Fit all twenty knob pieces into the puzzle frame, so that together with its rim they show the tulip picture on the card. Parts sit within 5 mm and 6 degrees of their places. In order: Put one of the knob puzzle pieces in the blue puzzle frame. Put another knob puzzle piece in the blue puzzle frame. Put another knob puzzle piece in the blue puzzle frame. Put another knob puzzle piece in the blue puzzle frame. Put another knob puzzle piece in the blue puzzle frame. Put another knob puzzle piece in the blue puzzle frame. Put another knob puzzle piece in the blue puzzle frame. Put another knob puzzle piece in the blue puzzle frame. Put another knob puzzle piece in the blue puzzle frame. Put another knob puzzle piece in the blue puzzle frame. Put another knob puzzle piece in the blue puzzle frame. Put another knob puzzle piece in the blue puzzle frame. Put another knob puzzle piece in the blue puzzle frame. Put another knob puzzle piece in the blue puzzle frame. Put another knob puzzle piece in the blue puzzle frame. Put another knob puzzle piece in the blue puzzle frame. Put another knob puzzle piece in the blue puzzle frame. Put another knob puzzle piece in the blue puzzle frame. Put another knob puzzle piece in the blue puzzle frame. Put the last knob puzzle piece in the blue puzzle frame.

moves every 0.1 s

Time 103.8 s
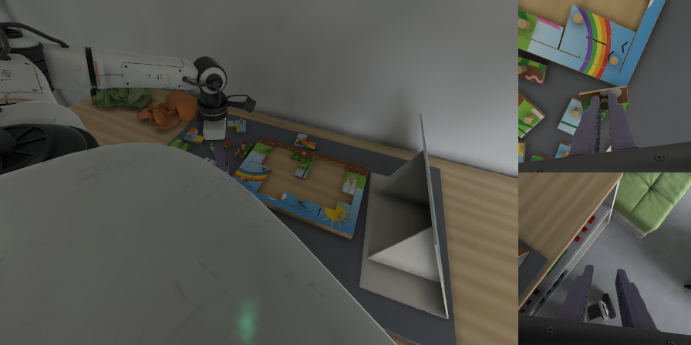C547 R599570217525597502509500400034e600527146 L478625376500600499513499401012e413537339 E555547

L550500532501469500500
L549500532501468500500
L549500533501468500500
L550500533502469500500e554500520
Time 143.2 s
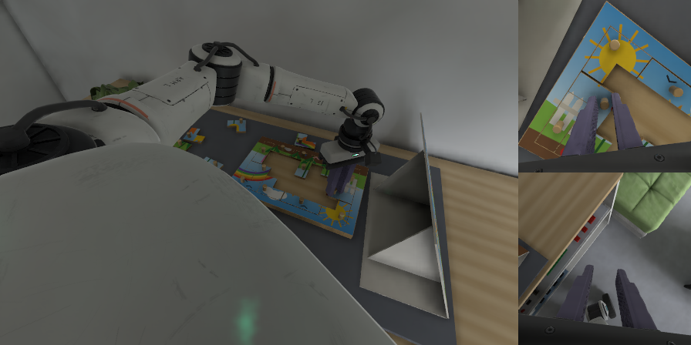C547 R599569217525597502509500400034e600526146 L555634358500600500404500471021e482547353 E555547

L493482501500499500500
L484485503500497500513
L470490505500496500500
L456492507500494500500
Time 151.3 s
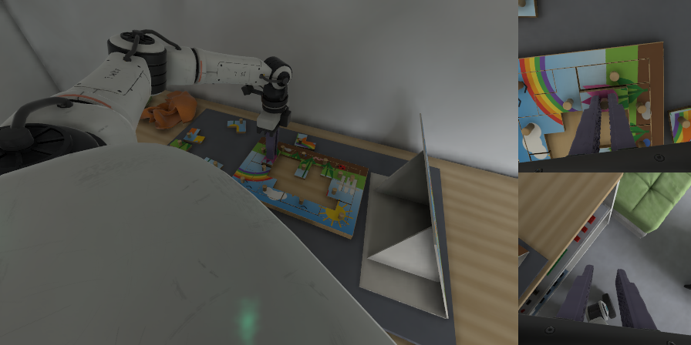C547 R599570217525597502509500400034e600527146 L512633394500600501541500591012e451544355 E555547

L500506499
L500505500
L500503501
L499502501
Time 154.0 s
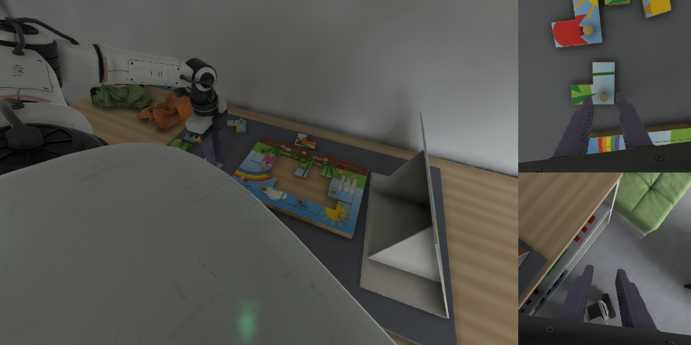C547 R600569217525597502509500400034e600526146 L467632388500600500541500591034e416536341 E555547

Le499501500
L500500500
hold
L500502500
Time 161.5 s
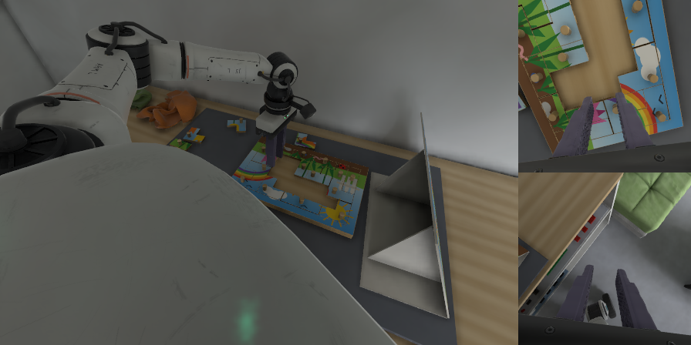C547 R600569217525597502509500400034e600526146 L510626382500600500441500419034e445541354 E555547

L447500511500515500500
L446500512499515500500
L446500512499516501500
L446500511500516501500
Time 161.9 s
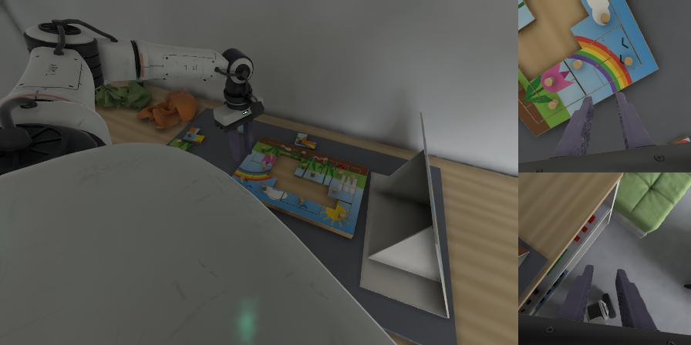C547 R599569217525597502509500400034e600526146 L486626387500600500424500436034e428539348 E555547

L446500511500515500500
L446500512500515500500
L446501512500516501500
L447501512500516501500
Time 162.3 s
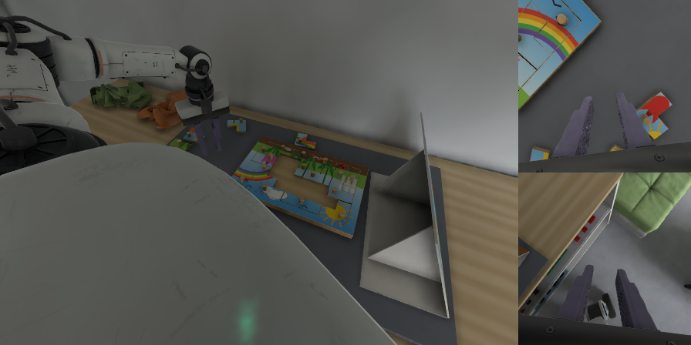C547 R600569217525597502509500400034e600526146 L462626393500600500410500456034e415536340 E555547

L451503511500514500500
L456508510500512500500e488499491
L467512507500510501500e494502496
L480513505500507501500
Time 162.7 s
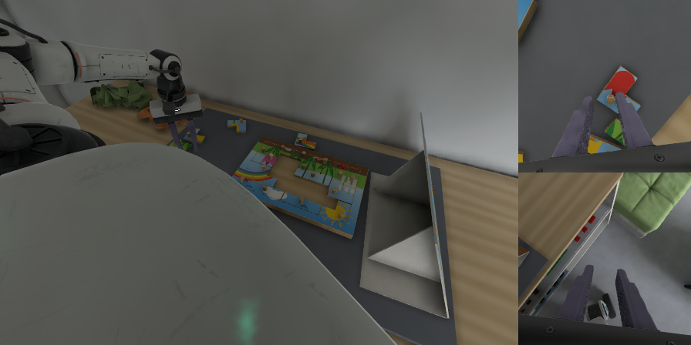C547 R600569217525597502509500400034e600527146 L445630396500600500404500471034e410535336 E555547

L490509503
L496504501
hold
hold
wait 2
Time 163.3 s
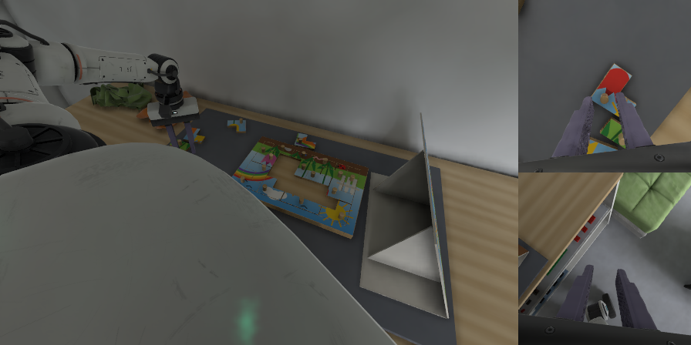C547 R599569217525597502509500400034e600527146 L443632397500600500404500473034e410535336 E555547

L500507500
L501514500500500500493
L501514500
L500509500
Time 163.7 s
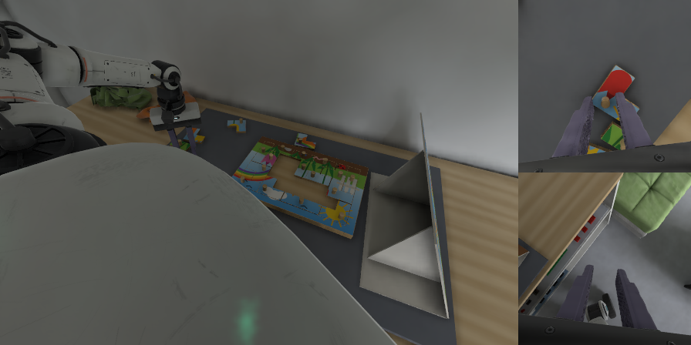C547 R599569217525597502509500400034e600527146 L444636397500600500404500473027e412536338 E555547

L499504500
hold
hold
L500500500500500500473
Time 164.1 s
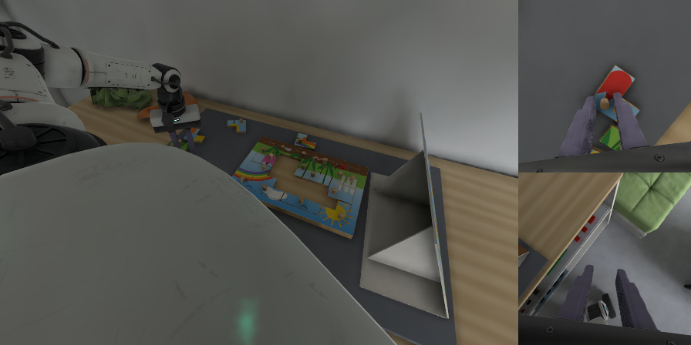C547 R599569217525597502509500400034e600527146 L443638397500600500404500473027e412536338 E555547

hold
hold
hold
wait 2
L501489500
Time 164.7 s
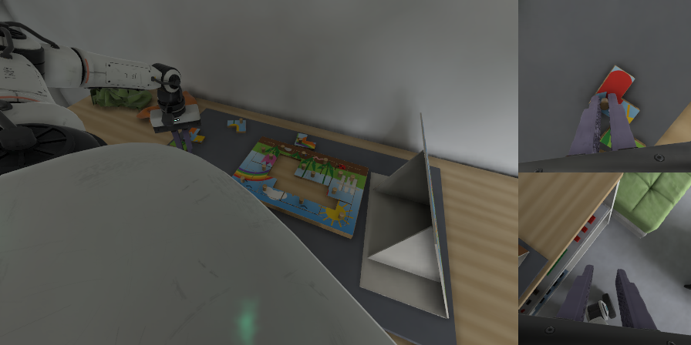C547 R599569217525597502509500400034e600527146 L443637397500600500404500473012e412536338 E555547

L502479500500499500500
L506475497500494500500
L515477493500487500500
L527484489500476500500
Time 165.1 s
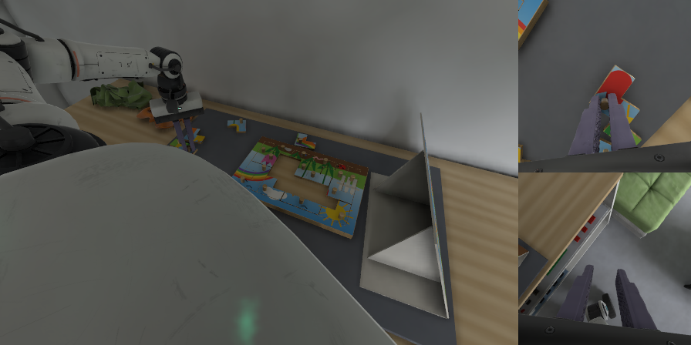C547 R600569217525597502509500400034e600527146 L449627395500600500409500458012e409535335 E555547

L537491485500466500500
L544497482500460500500
L547499480500457499500
L548500479499456499500
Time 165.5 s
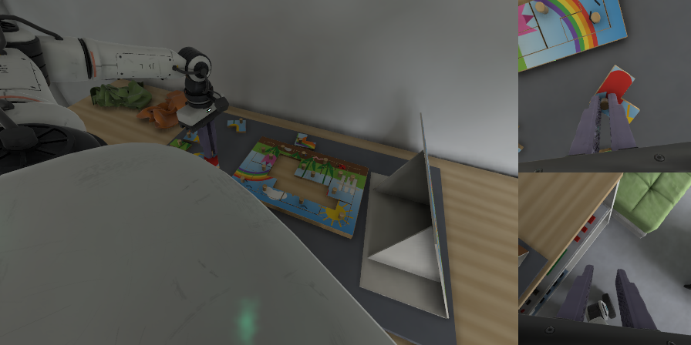C547 R599569217525597502509500400034e600527146 L468625386500600501450500413012e413535338 E555547

L548500479499456499500
L549500480500455500500
L548500480500455500500
L548500480500456499500
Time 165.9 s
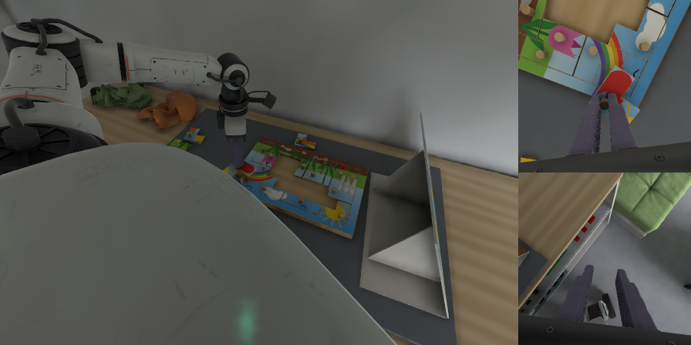C547 R599569217525597502509500400034e600527146 L490625377500600500516500401012e423538345 E555547

L548500479500455499500e529505516
L548500479500455500500e534503517
L548500480500456500500
L548500480500455499500
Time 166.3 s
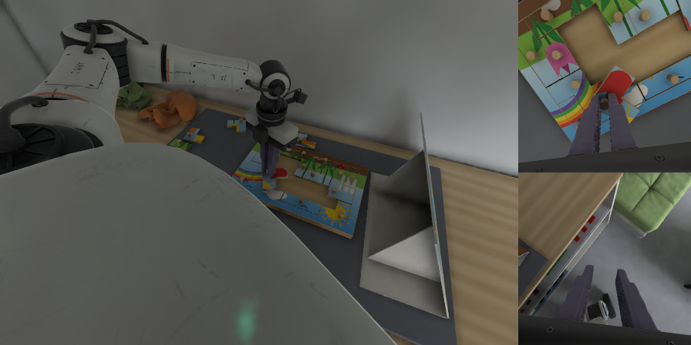C547 R599569217525597502509500400034e600527146 L511625368500600500574500433012e437540352 E555547

L548500480500455499500
L548500480500456500500
L547500480500456500500
L543501481500460499500
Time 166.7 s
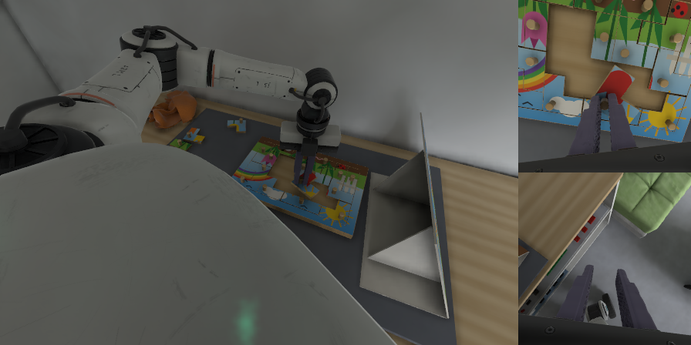C547 R599569217525597502509500400034e600526146 L532625359500600500600500494012e456543356 E555547

L536502484500466499500
L526504489500476499500
L516507494500485500500e518502499
L508513497500493500500e510502499
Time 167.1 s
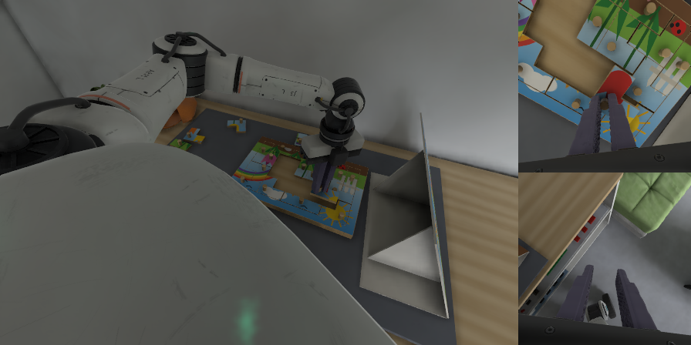C547 R599569217525597502509500400034e600527146 L542628354500600500596500526012e468545355 E555547

L502518500
L499513500
L499504500
hold
